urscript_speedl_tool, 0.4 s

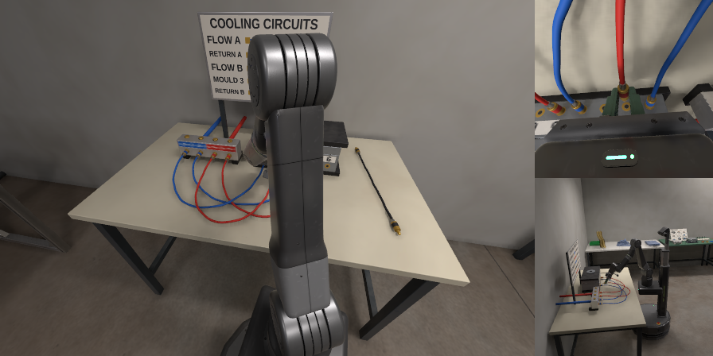R 34 514 676, 10 87 49, -98 0 19, 18. Base. Camera 571, 0 64 77, 100 0 0

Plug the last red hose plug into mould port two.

speedl(in_tool([-0.043, 0.005, 0.022, -0.01, 0.00, -0.02]), a=5)
rq_move(255)
set_base([0.000, 0.000, 0.000])
